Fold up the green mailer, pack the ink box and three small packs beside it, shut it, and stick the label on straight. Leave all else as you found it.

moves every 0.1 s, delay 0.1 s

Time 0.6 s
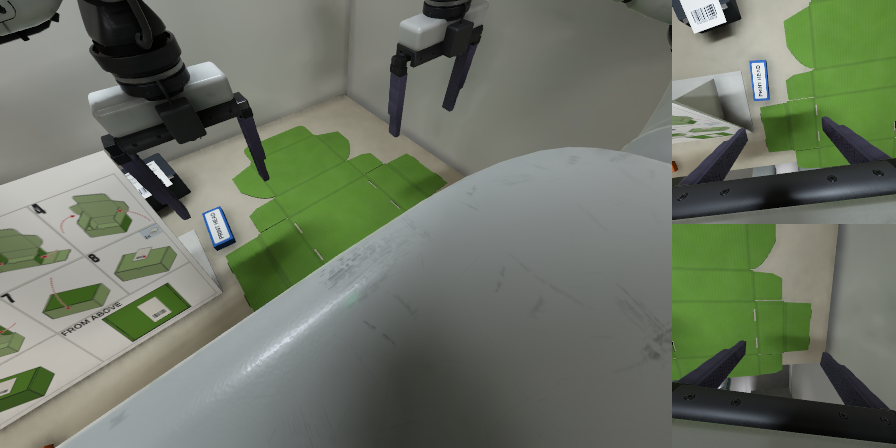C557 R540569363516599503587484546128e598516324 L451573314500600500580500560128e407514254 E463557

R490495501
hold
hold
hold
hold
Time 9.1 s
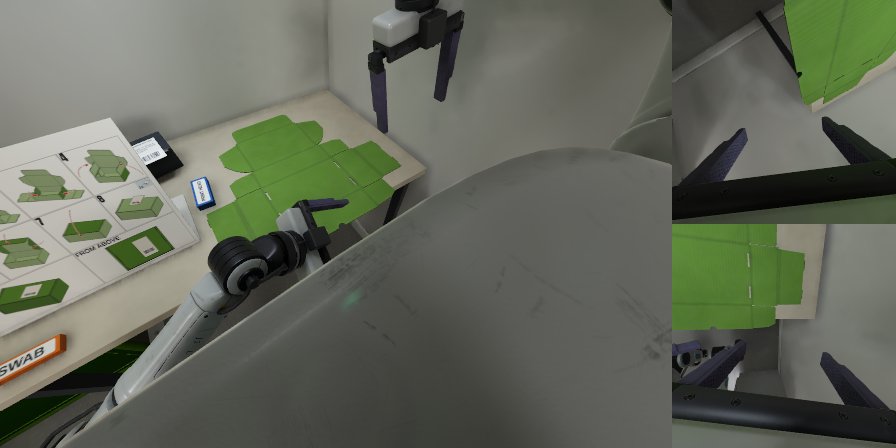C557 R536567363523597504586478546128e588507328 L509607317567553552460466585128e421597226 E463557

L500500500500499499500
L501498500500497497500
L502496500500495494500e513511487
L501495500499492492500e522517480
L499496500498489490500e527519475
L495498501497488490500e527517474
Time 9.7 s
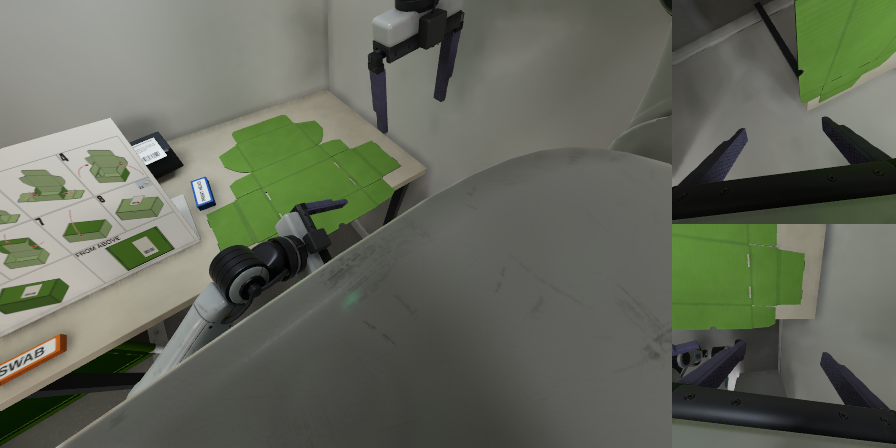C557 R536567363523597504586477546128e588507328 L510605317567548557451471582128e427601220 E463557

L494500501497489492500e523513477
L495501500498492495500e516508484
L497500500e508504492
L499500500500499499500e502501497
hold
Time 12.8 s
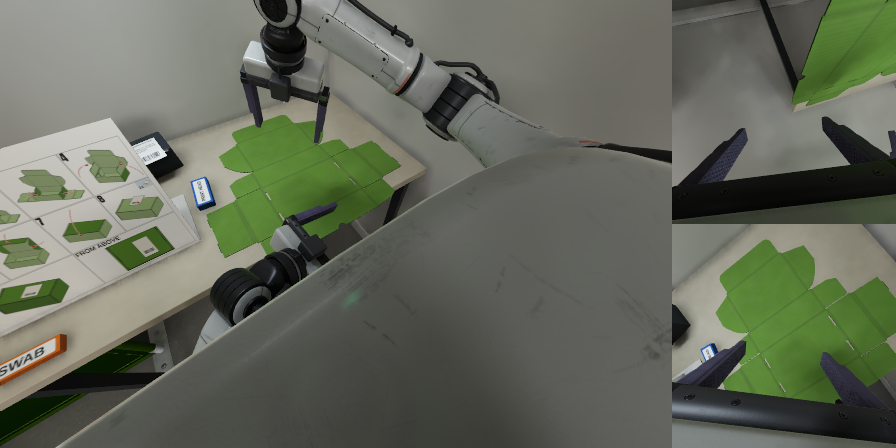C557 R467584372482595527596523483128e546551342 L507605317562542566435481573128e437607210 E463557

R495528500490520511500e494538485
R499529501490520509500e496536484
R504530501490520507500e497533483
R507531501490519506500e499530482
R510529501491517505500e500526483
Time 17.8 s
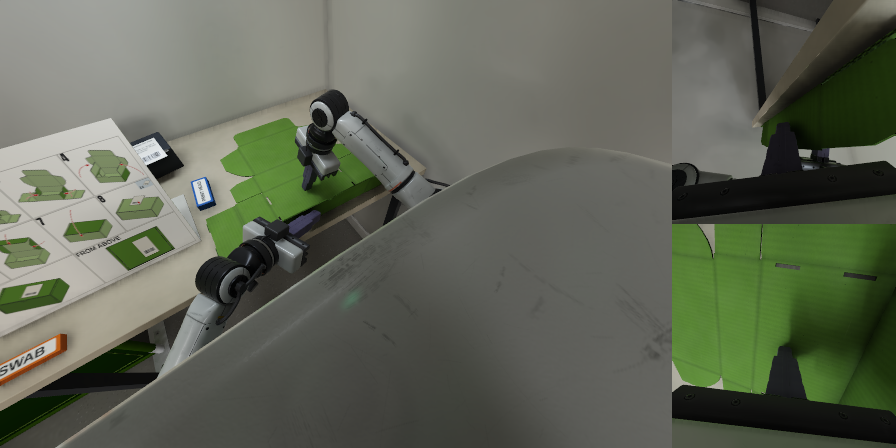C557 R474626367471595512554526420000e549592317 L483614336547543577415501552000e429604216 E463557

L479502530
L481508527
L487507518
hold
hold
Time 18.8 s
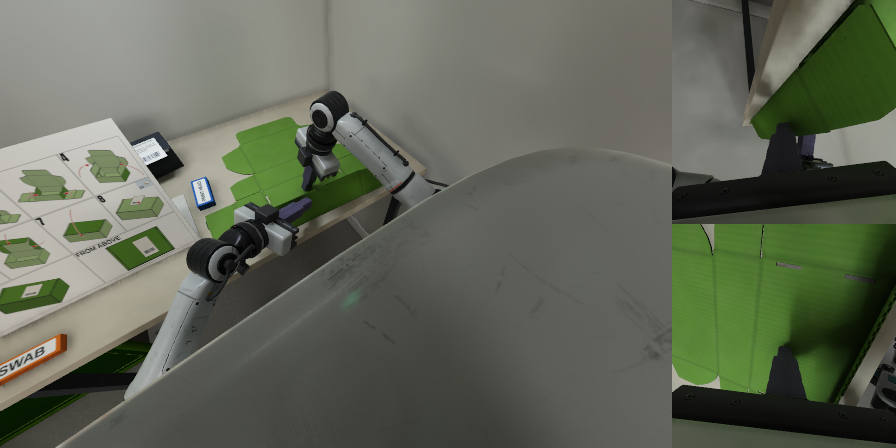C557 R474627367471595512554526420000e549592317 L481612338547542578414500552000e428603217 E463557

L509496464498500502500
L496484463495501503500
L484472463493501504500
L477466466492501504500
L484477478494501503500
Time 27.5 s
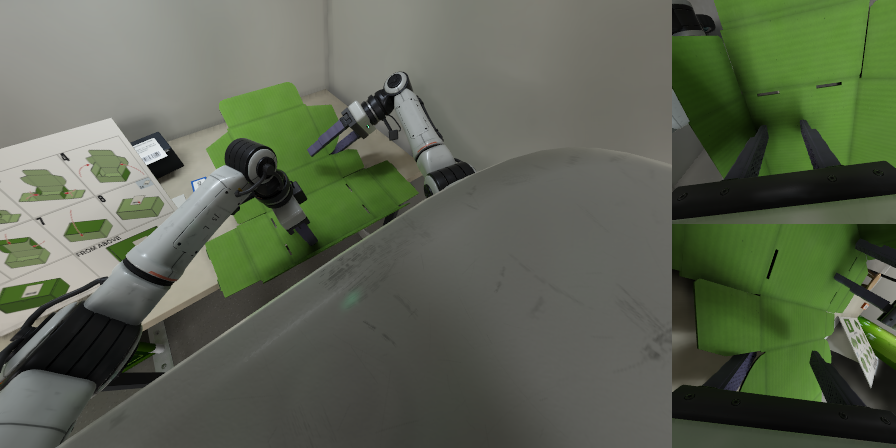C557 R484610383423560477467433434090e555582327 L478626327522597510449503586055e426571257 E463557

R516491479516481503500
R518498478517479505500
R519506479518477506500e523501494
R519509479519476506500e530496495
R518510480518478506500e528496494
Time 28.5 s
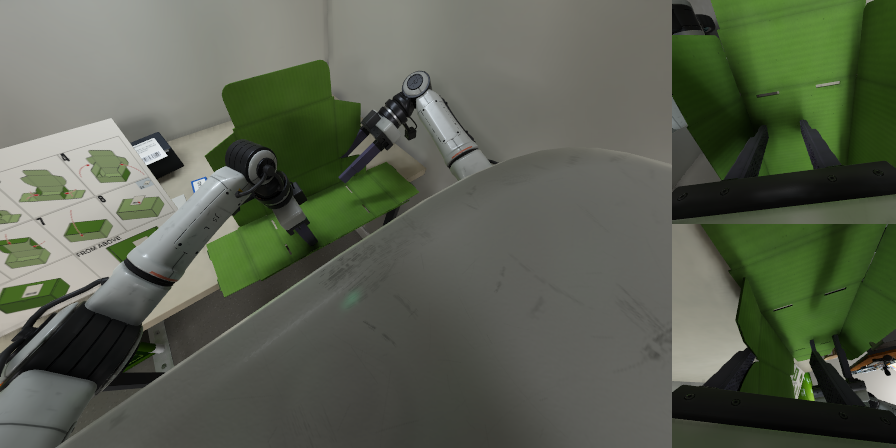C557 R498610367431563465521471406090e571583322 L478627327522597510449503586056e426572257 E463557

R501515509509489505460
R501517511511487506460
R501517510511487506460
R501518510511487505460
R501517511511488505460
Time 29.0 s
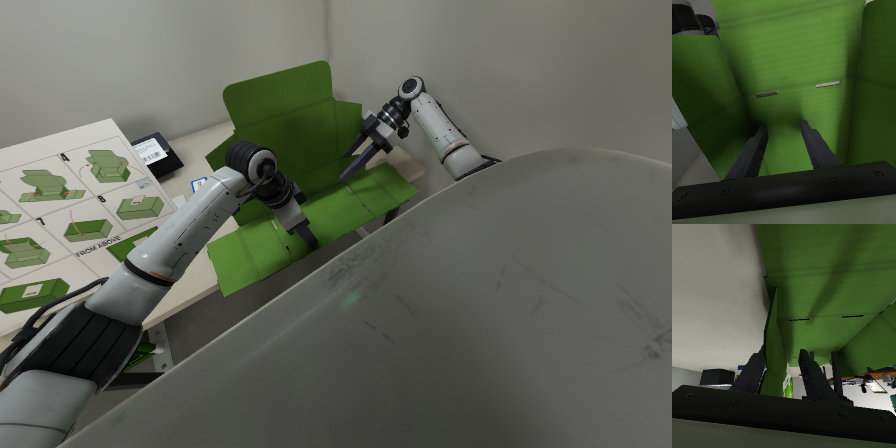C557 R498616371432562462543491410050e565580326 L478627327522597510449503586056e426572257 E463557

R501512506506492503460 L500510499
R501507502502498500500
hold
R500505503 L500507499498500499500
L500493499500500500500
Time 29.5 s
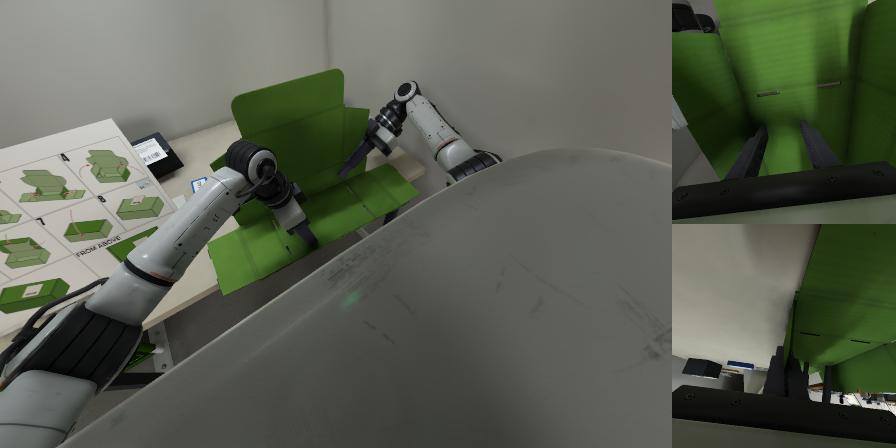C557 R498619373433562460552500414002e563578328 L479627327523597510449503586056e426572257 E463557

L500479499502500502500
R500505503501501499500 L500479500
hold
hold
L500500501500500500500
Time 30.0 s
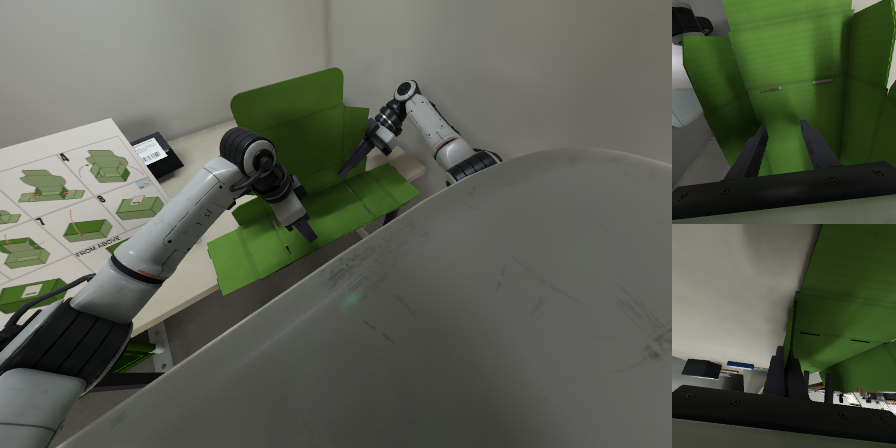C557 R498619373433562459552500415002e563578328 L478620327521597512449500586056e424569257 E463557

hold
L500497500501500500460
L496479497503500499460e491500496
R499505503 L492460492505500497460e483497494
R495505507501498499500 L492459484507500497500
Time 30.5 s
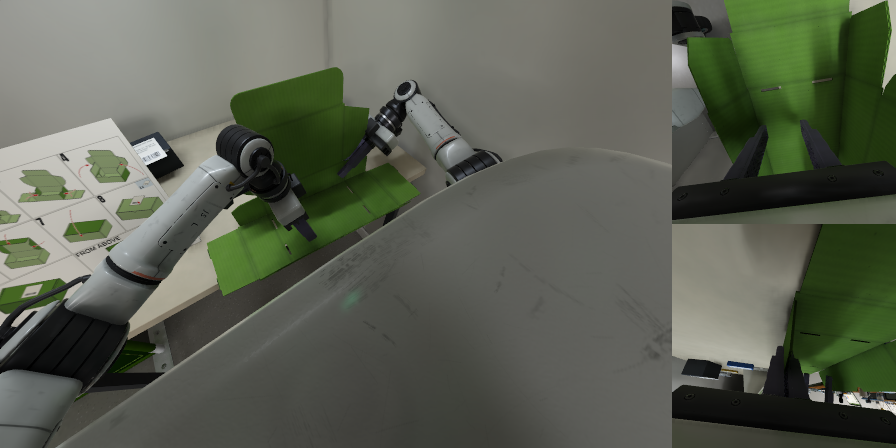C557 R498619373433562459552500415002e563578328 L477613326522596516449497586056e420569255 E463557

R492505511501496499500 L493469475508500497460
R494505508501497499500 L495483464508500496473
L496493455509500495500
L498499450510500495500
L498502449510500495500e478525450
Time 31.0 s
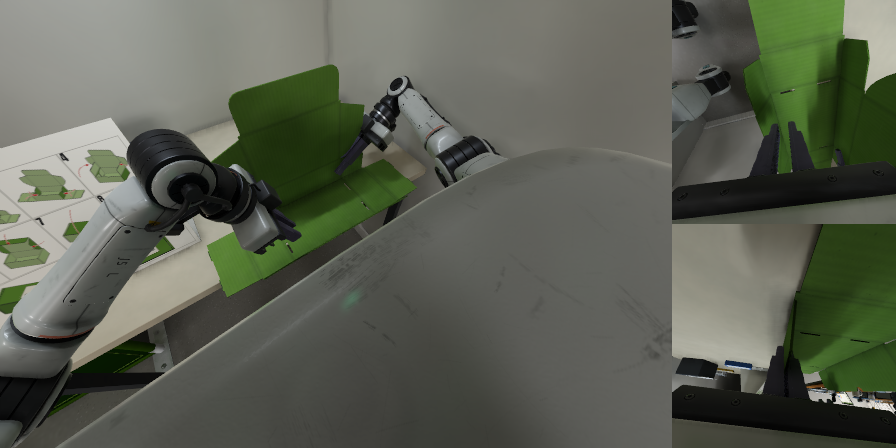C557 R496619375435562456556500417002e557573332 L474601310527591531448487584016e408574243 E463557

L497506453509500495500e481524445
R500505502 L495512460509501495500
L494525474510501495500
L493537489509501495500
L490544503
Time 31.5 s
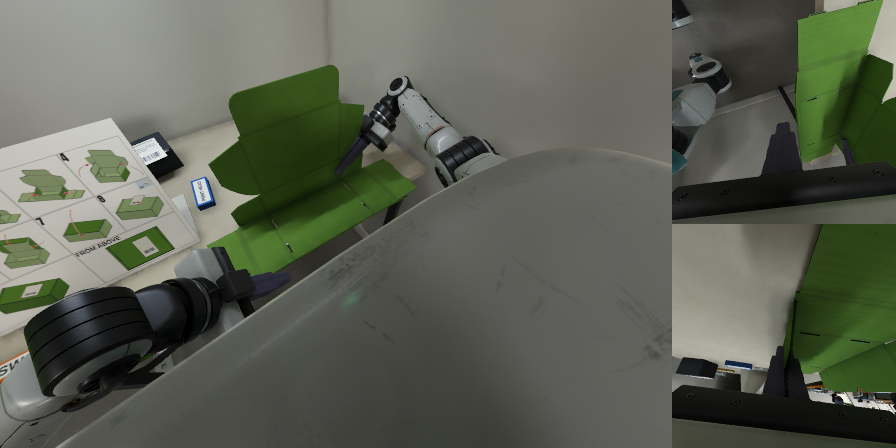C557 R496619375435562456556500417002e557573332 L472609287536579550446474580000e397587204 E463557

L487543514500500498500
L480522521497500497500
L474499524494500497500
L478486530491500496500
L488483534489500495500
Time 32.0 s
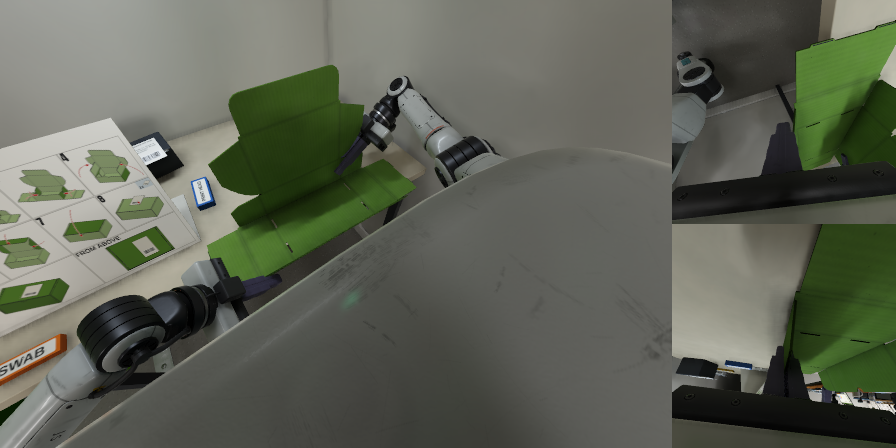C557 R496619375435562456556500417002e557573332 L461620297540579546445480581000e395584206 E463557

L500483537489500495500
L509486537489499496500
L519491533490499497500
L528496528492500499500
L535502519493500502500
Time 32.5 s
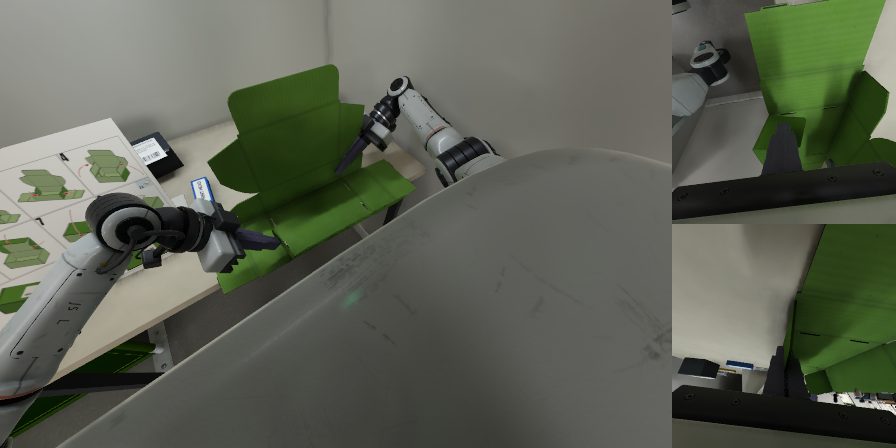C557 R496619376435562456556500417002e557573332 L466613315547583530444502583000e403578234 E463557

L536506511493500503500
L523505505496499502500
L507502502
hold
hold
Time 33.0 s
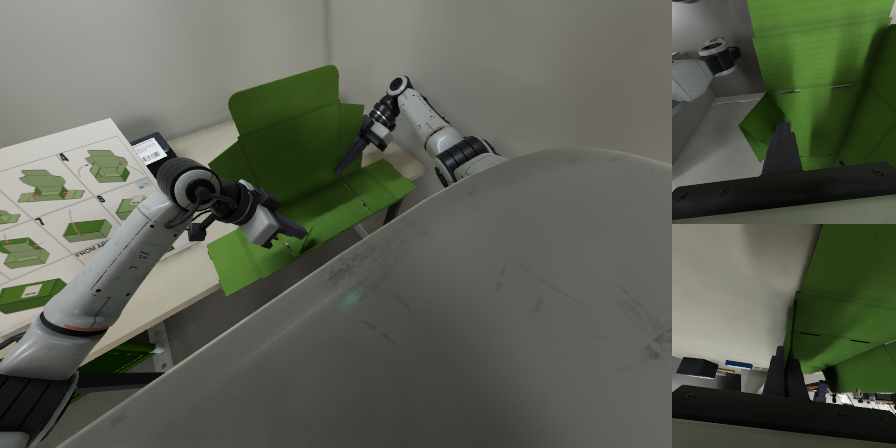C557 R496619376435562456556500417002e557573332 L477615320544587523444507583000e410576243 E463557

hold
hold
hold
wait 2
L478498495506500498500
L458495489511501496500
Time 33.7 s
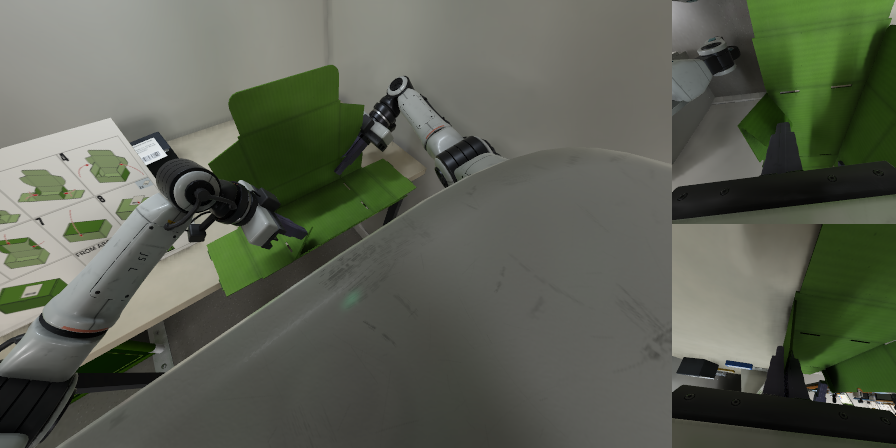C557 R496619375435562456556500417002e557573332 L477615319545586524444506583000e409577242 E463557

L453499479510500497500
L457505474507500501500e475507451
L451509484509500512500
L441510500512499521500
L443508517511497523500
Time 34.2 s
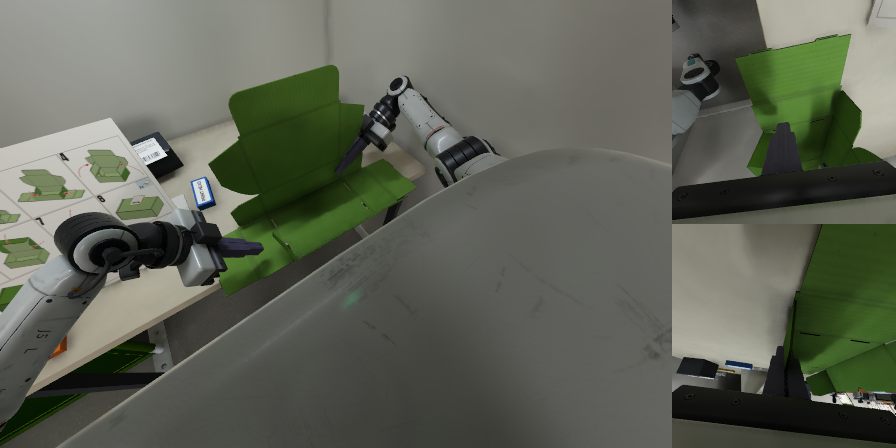C557 R496619376435562456556500417002e557573332 L450616310537583541445484582000e395579218 E463557

L449505529507496521500
L457503540506496519500
L464502544505496517500
L471501545503497510500
L478500544
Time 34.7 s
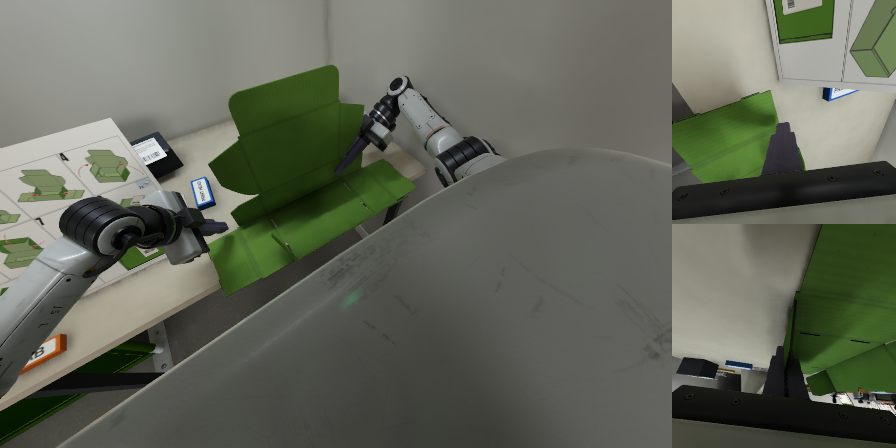C557 R496619375435562456556500417002e557573332 L423618331504585553451455575000e394573226 E463557

L494500539502500499500
L512501531503501497500
L528502513503503494500
L536502495504504492500
L533502477503503493500
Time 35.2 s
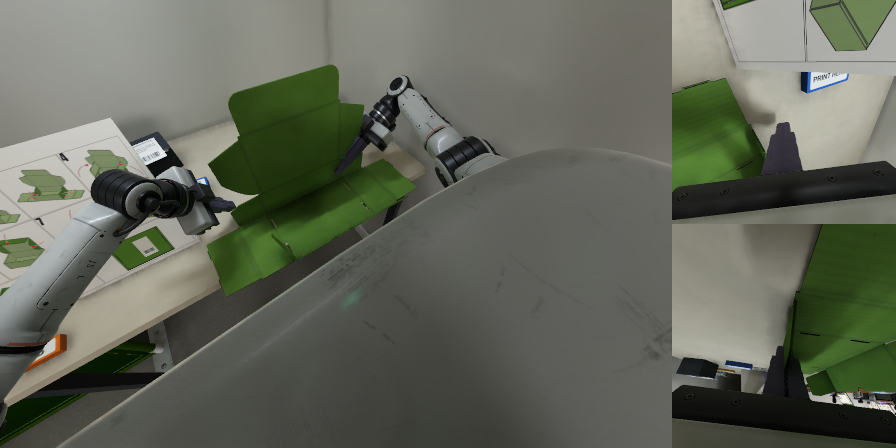C557 R496619375435562456556500417002e557573332 L431619342512581557450456575000e399574233 E463557

L528501466501502496500
L534502469500501497500e501515482
L541502479500501497500
L544501494500501499500
L543501507500500501500
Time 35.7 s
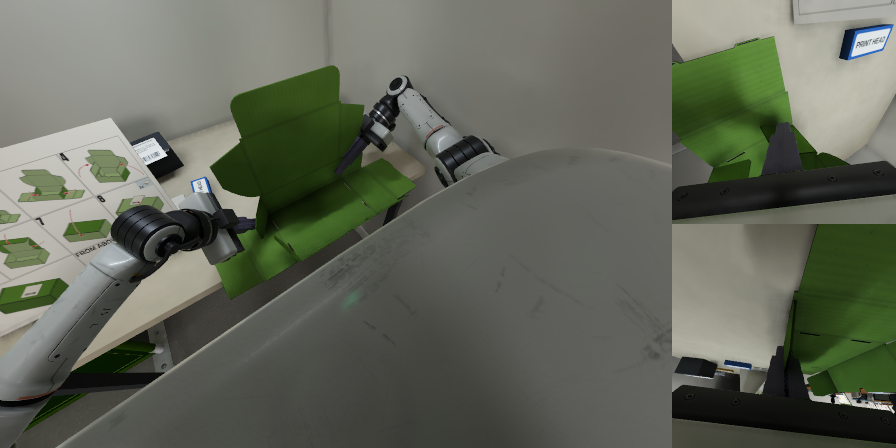C557 R496619375436562456557500418002e557573332 L450619329517580558450457575000e401581227 E463557

L537500519501499504500
L528500528502498507500
L518500535502497508500
L509499536501497509500
R500505501 L502499527501497507500
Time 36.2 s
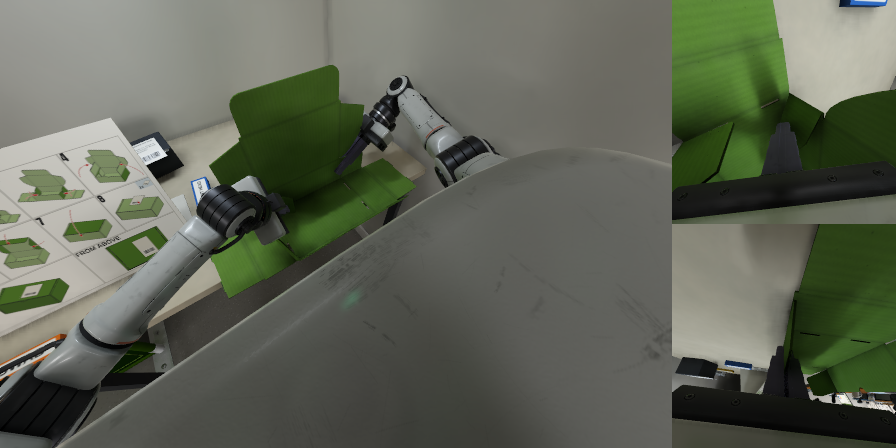C557 R496619375436562456557500418002e557573332 L463620343506580560452450572000e413581241 E463557

L499500517501498504500
L499501508
L500500501
L501500489500502497500
L500500477500503494500
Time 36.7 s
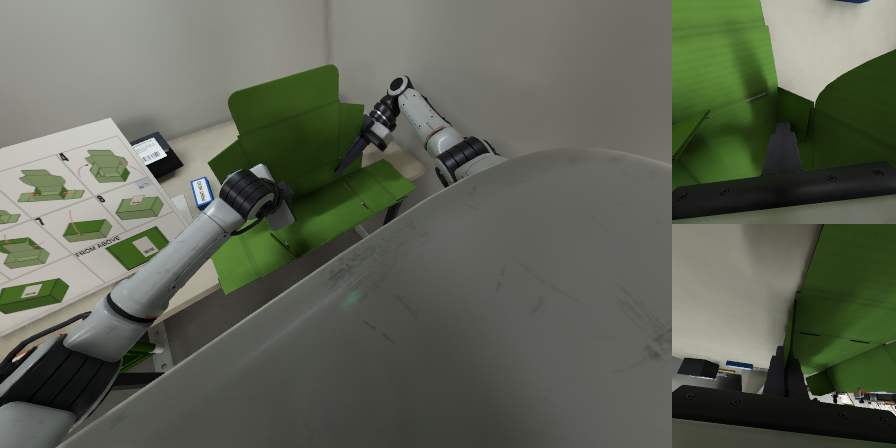C557 R496619376435562456556500417002e557573332 L464619348501580560453447571000e419578248 E463557

L494500469500503492500
L488501465498504491500
L478501467497503492500
L471500470497502492500e473503464
L471495463499504489500
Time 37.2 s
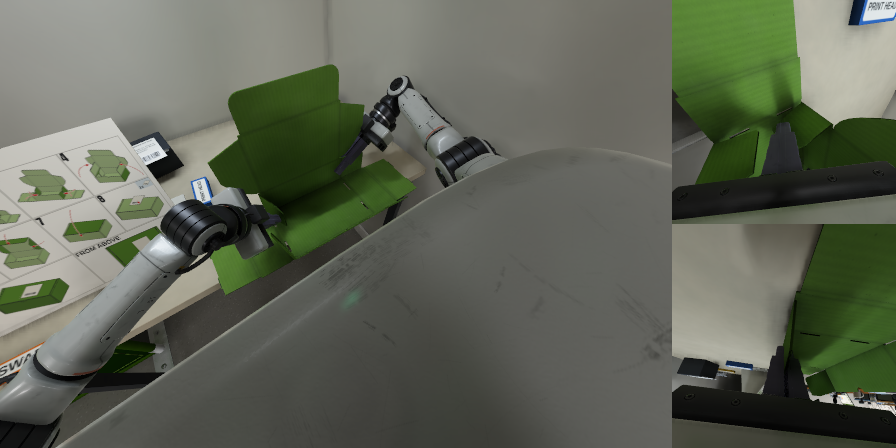C557 R496619376435562456556500417002e557573332 L457619331516580558450456574000e406582233 E463557

L475490456501505487500
L485492469501504491500
hold
L500500500
hold
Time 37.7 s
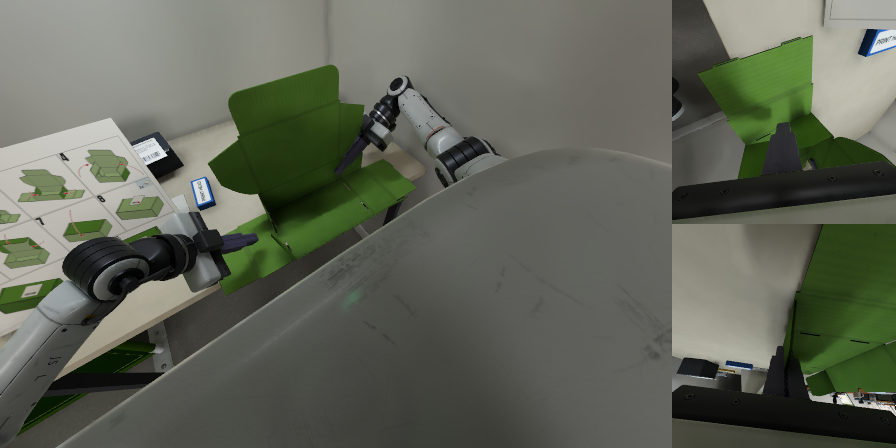C557 R496619376435563456556500417002e557573332 L448616317531576558449462577000e394581213 E463557

L498500497499500500540
L493499481499499501540
L487496464499499502540
L484495456499499502540
L483495455500500502540
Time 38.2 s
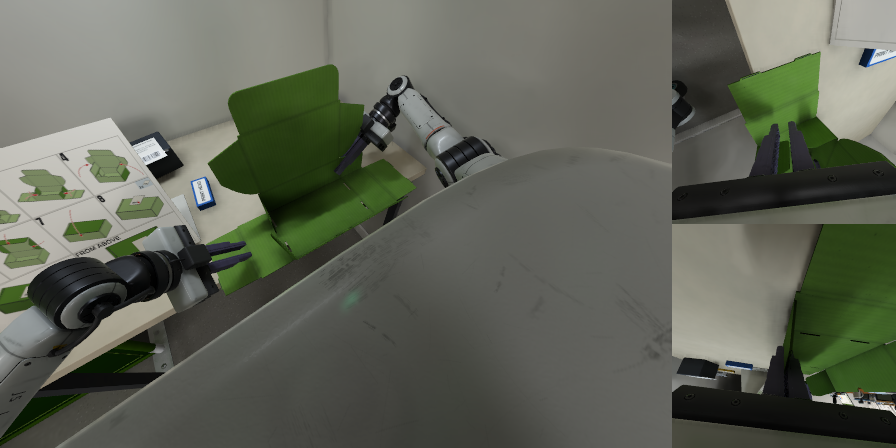C557 R496619376435563456556500417002e557573332 L443614304528577557448462577038e389578201 E463557

L485501456499500502540
L486508458499499502540
L487519461499499502540
L489528463498500502531
L491536465498500501500
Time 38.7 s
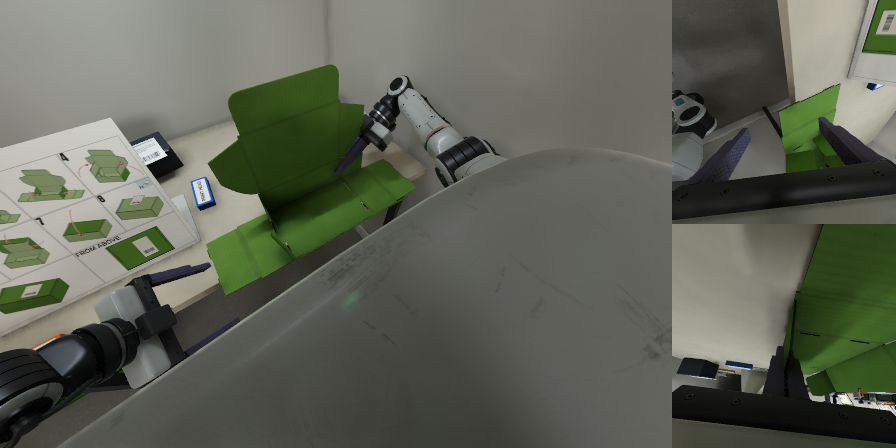C557 R496619376435563456556500417002e557573332 L436621281524579557449461577128e386570176 E463557

L492542468499499501500
R500505501499501498500 L495544481
R500505501497501497500 L502541497
R500505501496500497500 L514526511
R500505501497500497500 L524507519
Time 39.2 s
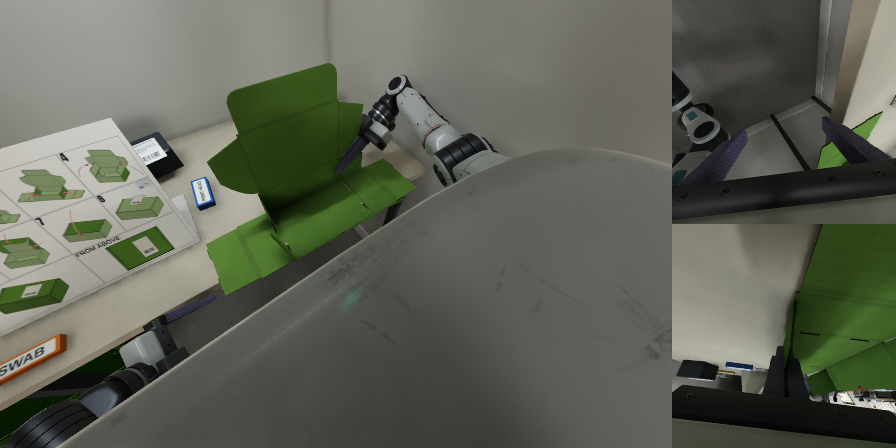C557 R496619376436563455556497417002e556572333 L435641273523579556449461576128e390571167 E463557

L520486516
L510470510499500501500
L509462512
L513461517e495503528
L517462523
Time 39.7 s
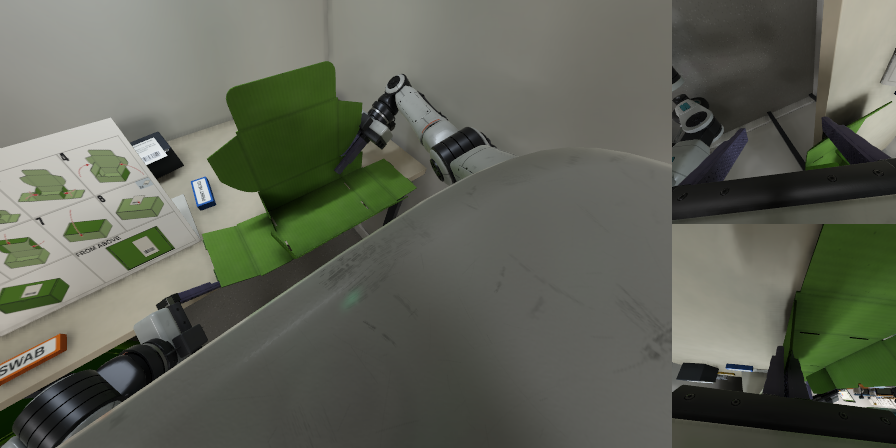C557 R496619377437563454555495417002e554570334 L443629280522580556448461576128e392579176 E463557

L521463526499501501500
R499505498499499499500 L524466529498500502500
L525469530497500503500
R500505497500499500500 L526474531497499504500
R500505498502500500500 L528479530497499505500
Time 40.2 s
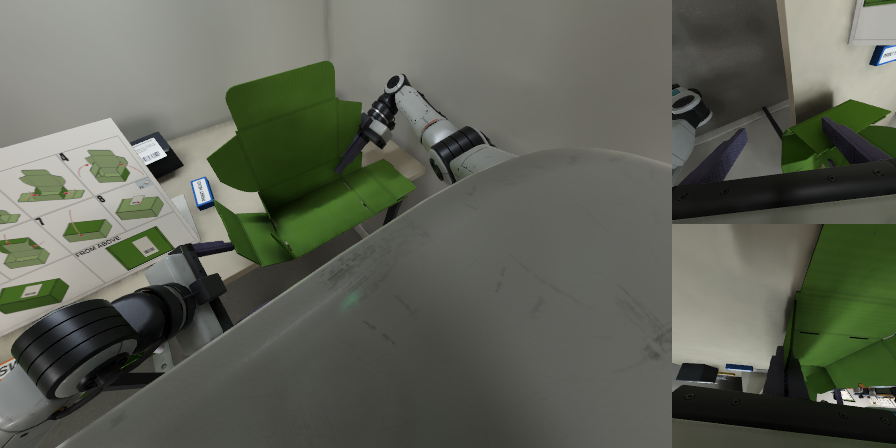C557 R496619376437563453556495417002e554570334 L454611295518582554449461576128e394584203 E463557

R500505499502501501500 L531485528498499505500
R500505499502501501500 L531491526499498505500
R500505499502501501500 L527497523499498506500e521486546
L522501521498498506500e513476541
R500505500501501500500 L514504522497498505500e510475534
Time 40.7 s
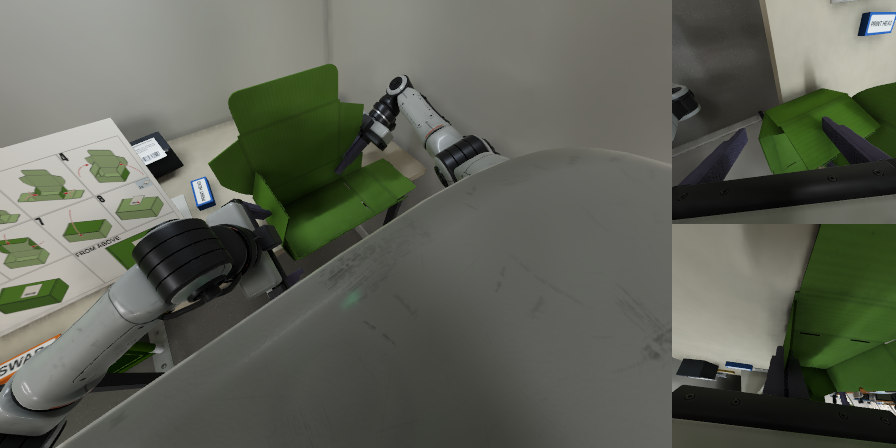C557 R496619376436563456556500417002e557573332 L471605310506586551450458576128e408578240 E463557

L508505524496498503500e511483525
L501505526495498501500
L496505527494499500500
L493505527493500499500
L492505524491499498500
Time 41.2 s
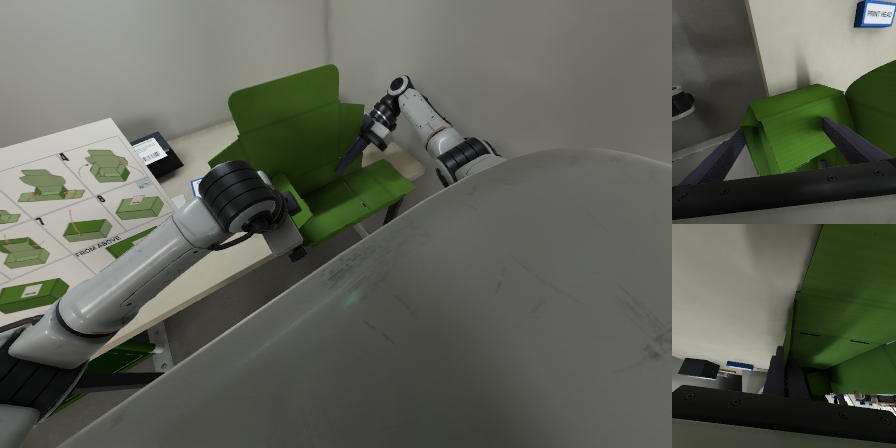C557 R496619376435563457555501417002e557574332 L471607322501590543448464578128e413572249 E463557

L494507518487498498500
L498510511485498498500
L500513505484498498500
L499516501483499499500
L496518497486499501500
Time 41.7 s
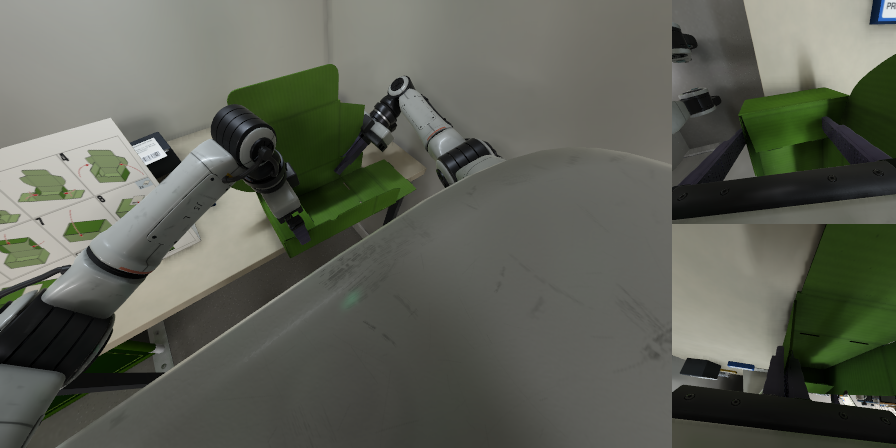C557 R496619376435563458555501416002e558574332 L470612328504598518445487583128e422565258 E463557

L494520494490499504500
L494522490494502505500e503497503
L495521489497505506500e497499499
L497519488501508505500
L499517487503512505500
